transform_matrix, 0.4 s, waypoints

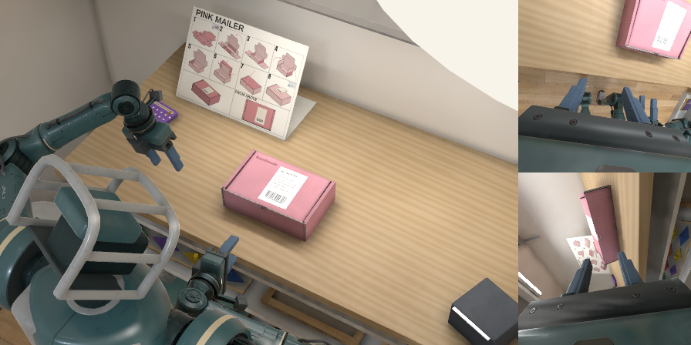R 403 -13 851, 95 14 -27, -27 -1 -96, 45. L 477 204 959, 14 -26 -96, -3 -97 26, 60. Base. Camera -487 -713 2340, 56 38 -74, 52 -85 -5
right matrix: 0.140 -0.273 0.952 0.403 -0.990 -0.009 0.143 -0.013 -0.030 -0.962 -0.271 0.851; gripper: 0.045
left matrix: 0.990 -0.025 0.140 0.477 0.012 -0.965 -0.261 0.204 0.141 0.260 -0.955 0.959; gripper: 0.060
base: 0.000 0.000 0.000

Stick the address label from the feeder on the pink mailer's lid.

right matrix: 0.141 -0.275 0.951 0.404 -0.990 -0.009 0.144 -0.013 -0.031 -0.961 -0.273 0.851
left matrix: 0.990 -0.025 0.137 0.477 0.012 -0.965 -0.261 0.204 0.139 0.260 -0.956 0.958
base: 0.002 0.000 0.000
